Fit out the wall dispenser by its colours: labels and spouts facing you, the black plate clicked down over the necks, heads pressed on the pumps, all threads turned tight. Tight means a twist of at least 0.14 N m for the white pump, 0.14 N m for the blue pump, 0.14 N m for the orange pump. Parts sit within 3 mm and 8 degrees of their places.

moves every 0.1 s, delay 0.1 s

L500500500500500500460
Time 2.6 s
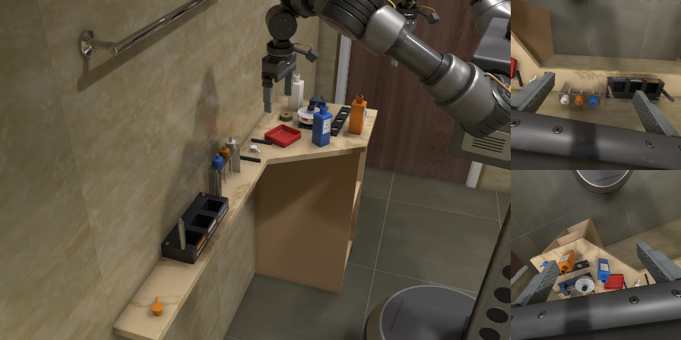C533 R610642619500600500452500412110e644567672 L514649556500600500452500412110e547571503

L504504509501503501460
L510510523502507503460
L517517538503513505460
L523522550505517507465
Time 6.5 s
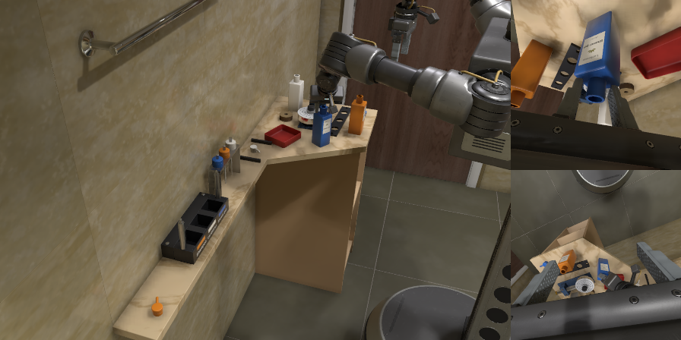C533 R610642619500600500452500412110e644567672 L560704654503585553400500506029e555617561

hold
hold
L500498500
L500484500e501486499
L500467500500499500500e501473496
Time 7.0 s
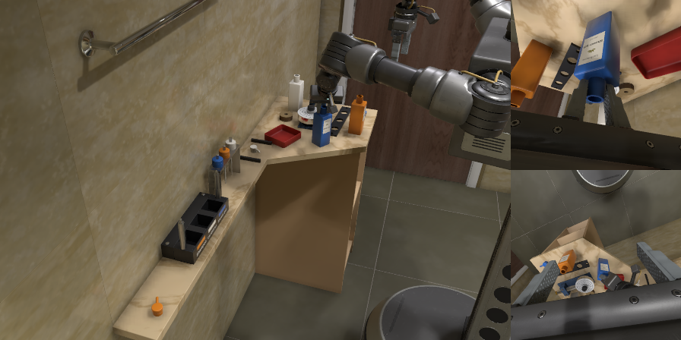C533 R610642619500600500452500412110e644567672 L560703654503585553400500506023e555617561

L500448499500497500500e502461494
L500437499500496500500e504457493
L500431500500495500500e507455492
L499432499500495499500e509457491
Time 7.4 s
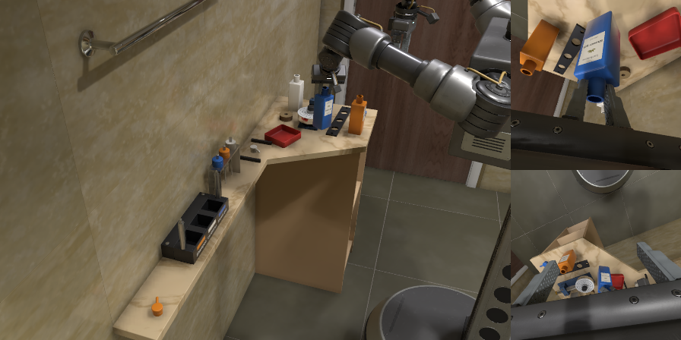C533 R610642619500600500452500412110e644566672 L559682654501585553400500502023e556603558

L494433494500495499500e507458486
L487438486500495500500e503461480
L476452472500495500500e493468469
L465469458500494500500
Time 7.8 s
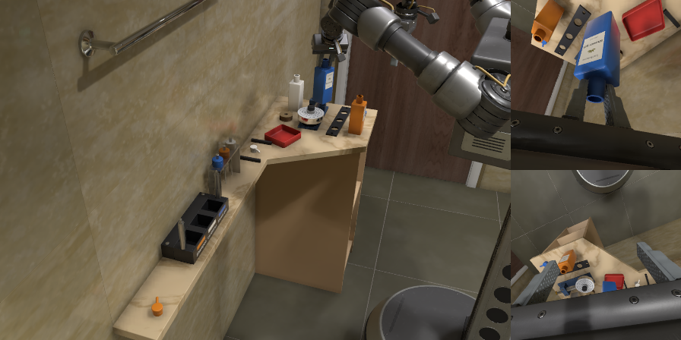C533 R610642620500600500452500412110e644567672 L556656650497585553400500494023e559586553

L458486450500494500500
L455495448500495500500
L455500448500495500500e478497452
L456501448500495500500e482497452
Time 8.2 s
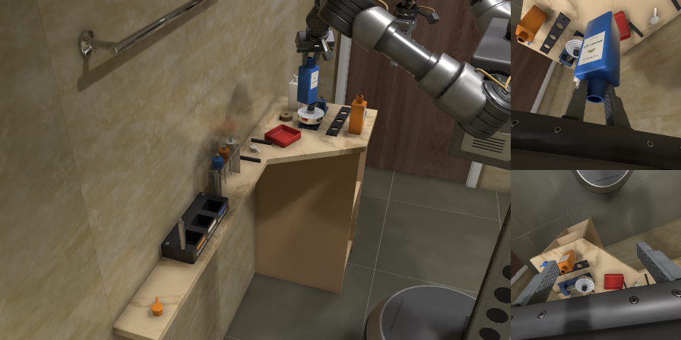C533 R610642619500600500452500412110e644567672 L539650630493585553401500486023e550580534

L457500448499495500500e484499452
L457499448499495500500e486502454
L456500447500494500500e489502454
L456501447500494500500e492503455
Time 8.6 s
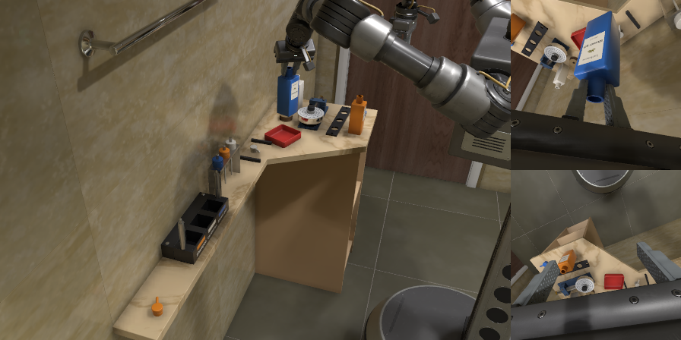C533 R610642619500600500452500412110e644566672 L522650609489585552402500479023e543580515

L456500447500494500500e494504457
L456499447500495500500e496504460
L456499448500495500500
L456500448499495500500
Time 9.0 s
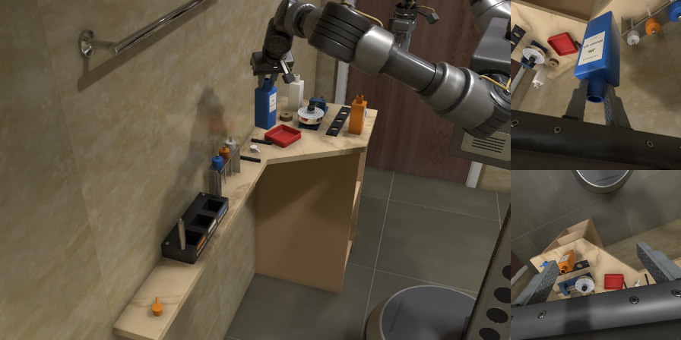C533 R610642619500600500452500412110e644567672 L504651587485585551404500472023e541581497

L456500448499494500500
L456500448500494501500
L456499448500494501500
L457502447500494500500
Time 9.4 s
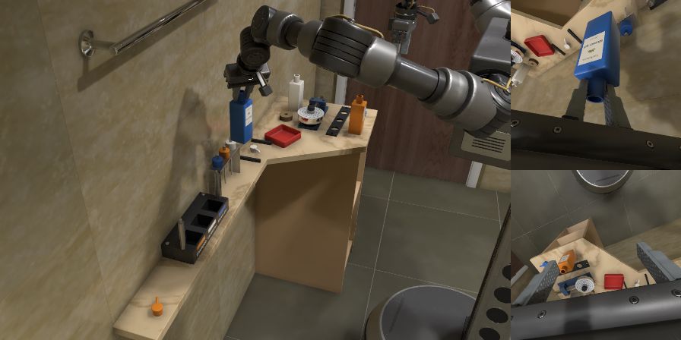C533 R610642619500600500452500412110e644567672 L486650566481585550407500464023e540585484

L459511450500494500500e495519484
L462523454500495500500e492527487
L472541467499495500500e492529490
L482556480499494500500
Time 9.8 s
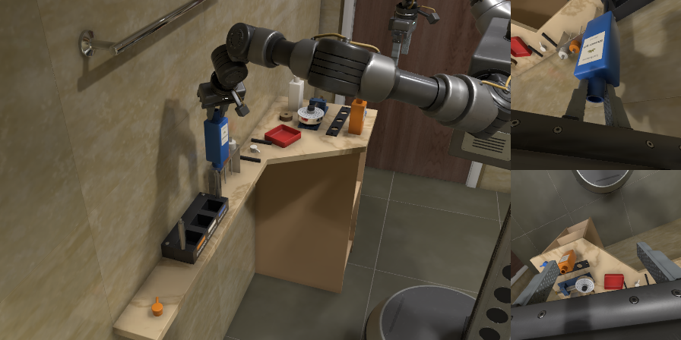C533 R610642619500600500452500412110e644567672 L470657546478585548409501458023e538592477

L492565492500494501500
L498565497500495501500
L501557500500496500500
L501545501500497500500e496522502
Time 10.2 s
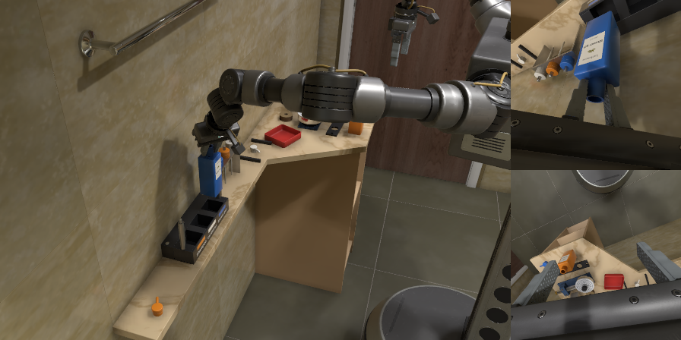C533 R610642619500600500452500412110e644567672 L467682542474585546413500451023e535606474

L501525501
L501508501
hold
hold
